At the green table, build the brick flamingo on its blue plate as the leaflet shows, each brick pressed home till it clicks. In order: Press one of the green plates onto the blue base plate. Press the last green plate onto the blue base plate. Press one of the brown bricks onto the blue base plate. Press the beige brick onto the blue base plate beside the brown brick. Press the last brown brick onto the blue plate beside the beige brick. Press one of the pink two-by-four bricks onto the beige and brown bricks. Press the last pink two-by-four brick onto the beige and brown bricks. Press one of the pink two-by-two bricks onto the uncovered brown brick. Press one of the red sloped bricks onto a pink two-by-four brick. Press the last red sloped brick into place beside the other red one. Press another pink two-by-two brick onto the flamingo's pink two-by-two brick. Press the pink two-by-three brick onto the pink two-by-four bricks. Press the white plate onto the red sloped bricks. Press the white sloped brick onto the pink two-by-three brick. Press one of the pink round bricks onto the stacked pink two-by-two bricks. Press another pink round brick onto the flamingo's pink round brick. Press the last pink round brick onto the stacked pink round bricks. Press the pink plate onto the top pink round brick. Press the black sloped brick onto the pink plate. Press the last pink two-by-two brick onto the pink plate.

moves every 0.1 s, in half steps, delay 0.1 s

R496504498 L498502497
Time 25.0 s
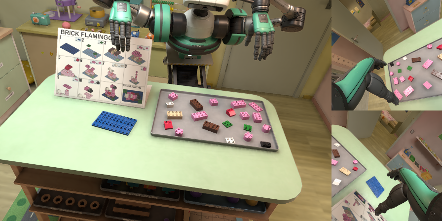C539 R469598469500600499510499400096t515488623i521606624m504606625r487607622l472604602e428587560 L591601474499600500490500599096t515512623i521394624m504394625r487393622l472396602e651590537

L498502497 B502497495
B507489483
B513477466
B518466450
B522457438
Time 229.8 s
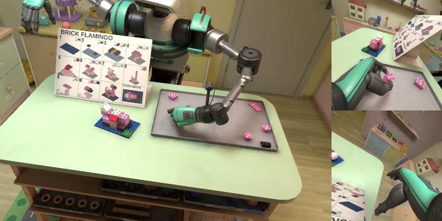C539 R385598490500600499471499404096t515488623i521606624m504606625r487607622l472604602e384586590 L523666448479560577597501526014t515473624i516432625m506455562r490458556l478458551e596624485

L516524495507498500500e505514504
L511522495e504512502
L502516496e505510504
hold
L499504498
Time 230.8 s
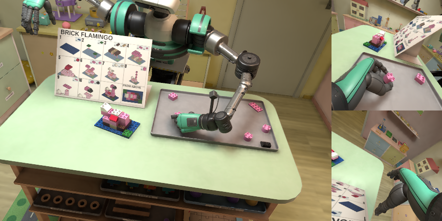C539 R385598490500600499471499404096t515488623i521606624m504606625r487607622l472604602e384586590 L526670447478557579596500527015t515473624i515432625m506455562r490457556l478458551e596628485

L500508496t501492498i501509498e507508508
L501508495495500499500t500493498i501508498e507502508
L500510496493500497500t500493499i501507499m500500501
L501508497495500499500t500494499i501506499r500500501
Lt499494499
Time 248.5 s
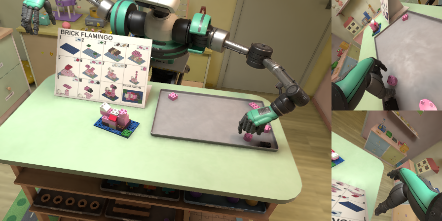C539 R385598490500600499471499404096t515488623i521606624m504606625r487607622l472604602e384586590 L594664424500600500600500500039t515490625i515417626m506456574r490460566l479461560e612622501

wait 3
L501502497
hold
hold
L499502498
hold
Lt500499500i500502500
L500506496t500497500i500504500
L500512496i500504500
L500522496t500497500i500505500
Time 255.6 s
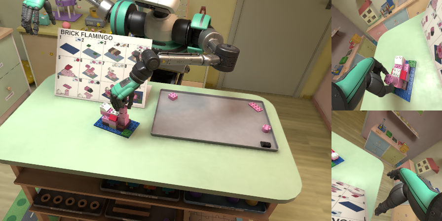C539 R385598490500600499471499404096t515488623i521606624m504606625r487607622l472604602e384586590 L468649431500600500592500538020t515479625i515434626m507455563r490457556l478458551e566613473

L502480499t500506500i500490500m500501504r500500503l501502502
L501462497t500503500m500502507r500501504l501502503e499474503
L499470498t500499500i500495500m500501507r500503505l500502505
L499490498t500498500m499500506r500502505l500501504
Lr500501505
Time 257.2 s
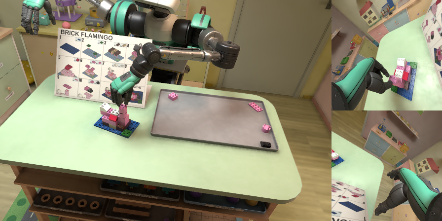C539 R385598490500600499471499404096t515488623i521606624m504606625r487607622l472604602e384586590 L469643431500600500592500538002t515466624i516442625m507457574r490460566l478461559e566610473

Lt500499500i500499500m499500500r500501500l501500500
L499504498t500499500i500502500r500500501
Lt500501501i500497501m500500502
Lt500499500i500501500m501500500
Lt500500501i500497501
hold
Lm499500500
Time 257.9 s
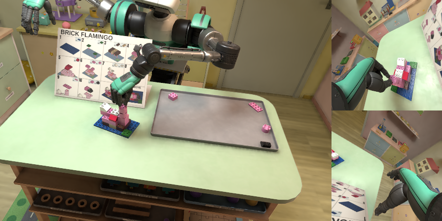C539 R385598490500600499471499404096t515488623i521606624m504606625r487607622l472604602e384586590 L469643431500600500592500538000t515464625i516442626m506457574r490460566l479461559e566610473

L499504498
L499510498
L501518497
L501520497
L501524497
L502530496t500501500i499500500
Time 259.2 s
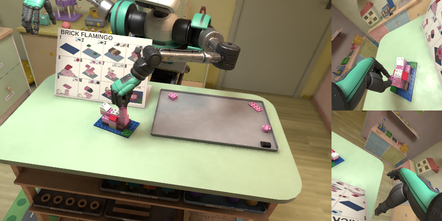C539 R385598491500600499471499404096t515488623i521606624m504606625r487607622l472604602e384586590 L468645431499600499592501538000t514464624i516443625m506457574r490460566l479461559e567612473

L501500497
L501496497
hold
hold
L499502498t500499500
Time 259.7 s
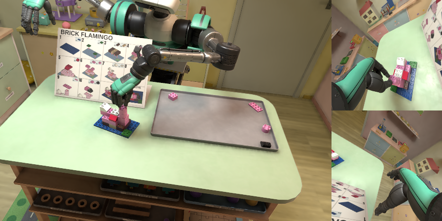C539 R385598490500600499471499404096t515488623i521606624m504606625r487607622l472604602e384586590 L469644431500600500592500538000t515465624i516442626m506457574r490460566l479461559e566611473

L501502497t500502500i500497500
L510492497500498500500t499508500i499492500
L527480498500494500500t499514500i499486500
L563482499500484500500t500517500i499483500e560484518
L597494502500478500500t501518500i500482500e593488530
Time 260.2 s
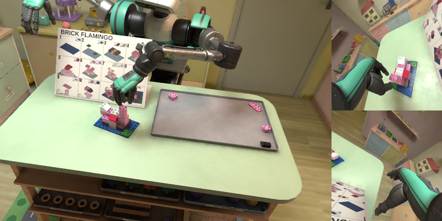C539 R385598490500600499471499404096t515488623i521606624m504606625r487607622l472604602e384586590 L475641431500600499590500543020t515478624i515428626m506457574r490460566l479461559e572609475

L619504503500474500500e606494541
L626506503502472499500
L626510503502470499500t500502500
L626518503502470499500
L626524503502472499500
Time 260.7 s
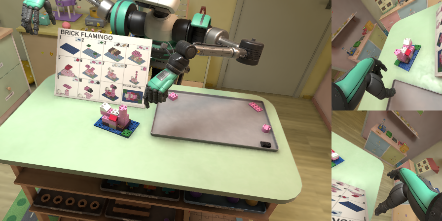C539 R385598491500600499471499404096t515488623i521606624m504606625r487607622l472604602e384586590 L506642433499600499577501564038t515490624i515417626m506457574r490460566l479461559e598611487

L625528502502472499500
L623532503502472499500
L621536504501472497500
L620538505501472497500
L620538502500472500500
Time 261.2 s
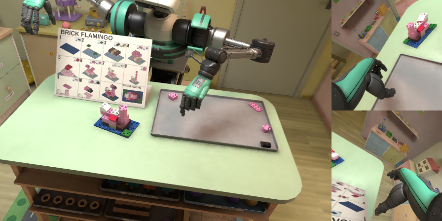C539 R385598490500600499471499404096t515488623i521606624m504606625r487607622l472604602e384586590 L538650434500600500558500581038t515490624i515417626m506457574r490460566l479461559e616617507

L620538502500472500500
L621538504502474499500
L621534504502474499500e529512578
L621532504502472499500e524516574
L621528504501472497500e516518570
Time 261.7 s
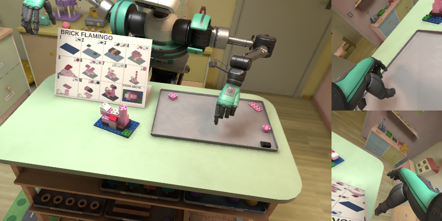C539 R385599490500600499471499404096t515488623i521606624m504606625r487607622l472604602e384586590 L570658436499600500536500593038t515490624i515417626m506457574r490460566l479461559e625621528

L623520503499472498500
L626516503500470500500
L625510502500470500500
L623506503502472499500
L616506502501474497500
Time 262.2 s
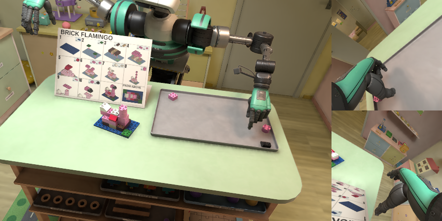C539 R385598490500600499471499404096t515488623i521606624m504606625r487607622l472604602e384586590 L602661437499600500511500599038t515490624i515417626m506457574r490460566l479461559e626622542

L593514502501478497500e500508523
L564522501500484500500
L532520499
L511510498
hold
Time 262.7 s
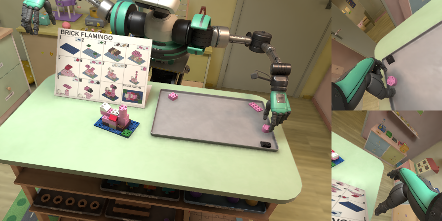C539 R385598490500600499471499404096t515488623i521606624m504606625r487607622l472604602e384586590 L617664438499600500500500600038t515490624i515417626m506457574r490460566l479461559e626623545

hold
hold
L503506498t500495500i500505500
L506510499
L504522500t500495500i500504500
L499530498t500496500i500505500
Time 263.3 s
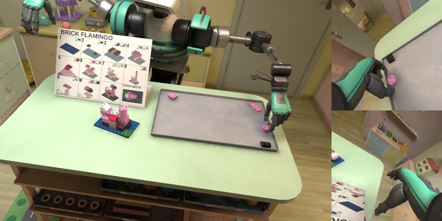C539 R385598490500600499471499404096t515488623i521606624m504606625r487607622l472604602e384586590 L618666438499600500500500600031t515485624i515421626m506457574r490460566l479461559e626623545

L499530498t500497500i500505500
L499522498t500496500i500505500
L499512498t500496500i500506500
Lt500496500i500506500
Lt500496500i500506500
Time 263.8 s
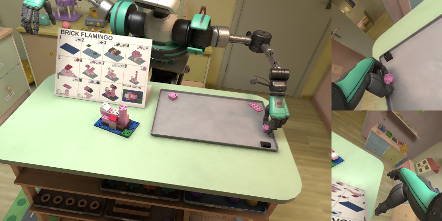C539 R385598490500600499471499404096t515488623i521606624m504606625r487607622l472604602e384586590 L618670438500600500500500600022t515480624i516429626m506457574r490460566l479461559e626623545

Lt500496500i500506500
Lt500496500i500506500
Lt499500500i500502500
Lt500493498i501508497r500500499
Lt501485496i502515495m501500497r500500497l500500498
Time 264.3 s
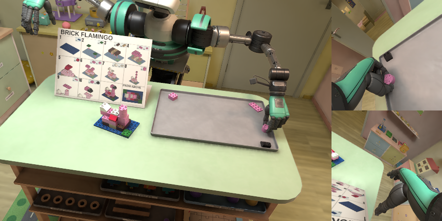C539 R385598490500600499471499404096t515488623i521606624m504606625r487607622l472604602e384586590 L618670438500600500500500600017t515477625i516434626m506457574r490460566l479461559e626623545

Lt502480495i502518494
Lm500500497r500500497l501500497
L501500497m500500497r500500497
L501478497m500500497r500500497l501499498
L492458498m500500497r500500497l500500498
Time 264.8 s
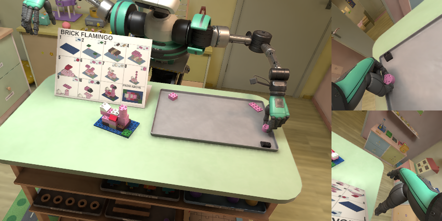C539 R385598490500600499471499404096t515488623i521606624m504606625r487607622l472604602e384586590 L618668438500600500500500600015t515476624i515435625m507457569r490460561l479461556e626623545

L456452496499498498500
L417462494m500500497r500499497l500500498
L386480494502498499500e500500472
L374494492502496499500m500500497l500499498
L371498492500496500500m500499498r499499498
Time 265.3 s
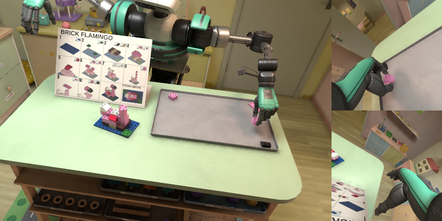C539 R385598491500600499471499404096t515488623i521606624m504606625r487607622l472604602e384586590 L597660437500600500498500600015t515476624i515435625m507457565r491459558l479460553e626622539

L369496493
L369488493501498502500
L371482492501496502500t501481495m500499499r500498499l500499499
L373476491
L374474492500496500500
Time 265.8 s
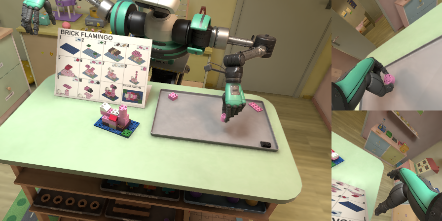C539 R385598490500600499471499404096t515488623i521606624m504606625r487607622l472604602e384586590 L564655435500600500495500600016t515476624i515435625m507455563r490457556l478459551e622619519

L374472492e454482401
L374470492500498500500e440476401
L374466492498498501500e431470406
L374470492499496503500e423472411
L374472492e409470415
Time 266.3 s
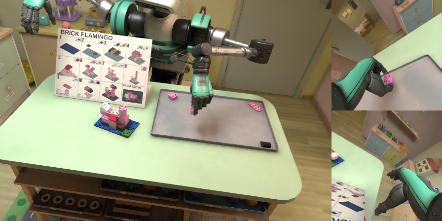C539 R385598490500600499471499404096t515488623i521606624m504606625r487607622l472604602e384586590 L531647434500600500492500600016t515476624i515435625m507455563r490457556l478459551e606613494

L372474493500498500500
L372478493500498500500
L371482492500496500500
L369490493e382476452
L369496493500498500500e380476465
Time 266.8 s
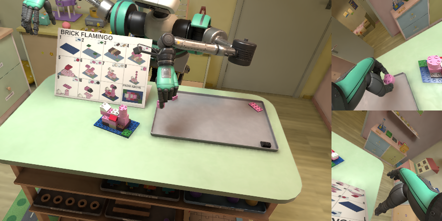C539 R385598490500600499471499404096t515488623i521606624m504606625r487607622l472604602e384586590 L498641432500600500489500599016t515476624i515435625m507455563r490457556l478459551e577608477

L370500494498498501500e378478476
L378504495499496503500
L400514493
L428518492
L462516495
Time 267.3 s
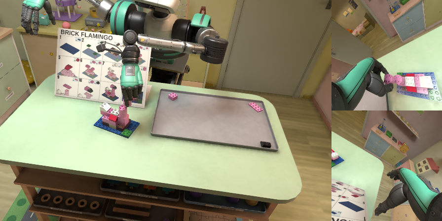C539 R385598490500600499471499404096t515488623i521606624m504606625r487607622l472604602e384586590 L470642431500600500487500599016t515476624i515435625m507455563r490457556l478459551e550606473

hold
hold
L501504497500500500500
hold
L499504498
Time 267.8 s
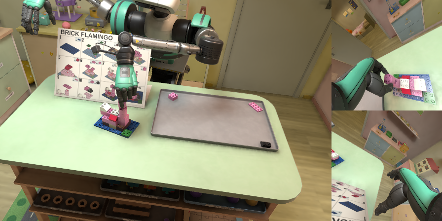C539 R385598490500600499471499404096t515488623i521606624m504606625r487607622l472604602e384586590 L469642431500600500487500599016t515476624i515435625m507455563r490457556l478459551e548606473

hold
hold
L500504500
L501506502500502500500
L501508502
L500510500
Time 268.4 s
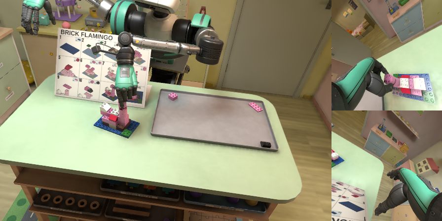C539 R385598490500600499471499404096t515488623i521606624m504606625r487607622l472604602e384586590 L469643431500600500488500599016t515476624i515435625m507455563r490457556l478459551e549607473

L499514498
L499514498
L501512497
hold
hold
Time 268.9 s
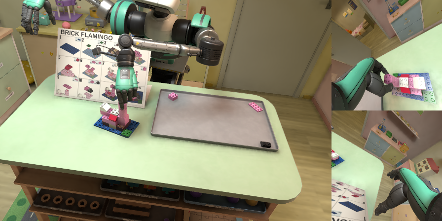C539 R385598491500600499471499404096t515488623i521606624m504606625r487607622l472604602e384586590 L469645432500600500488500599016t515476624i515435625m507455563r490457556l478459551e549607473

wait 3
L498504497t501488497i502512497
Lt500497500i500503500
Lt500501500i500499500
L499502498500496500500t500501500i500499500
L499502498500470500500t500502500i500498500
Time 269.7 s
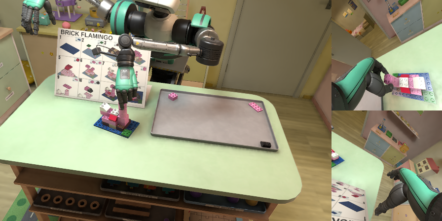C539 R385598490500600499471499404096t515488623i521606624m504606625r487607622l472604602e384586590 L469644431500600500488500599019t514478624i515433625m507455563r490457556l478459551e549607473

L499498498500446500500t500502500i500498500e451484508
L497480499500456500500t500505500i500494500m500501503r500501502l500501501
L499460498t500503500i500494500m500501506r500504503l501503503
L502468499t500501500m500500506r500501505l501502505
Lt501499500m500500506r500501503
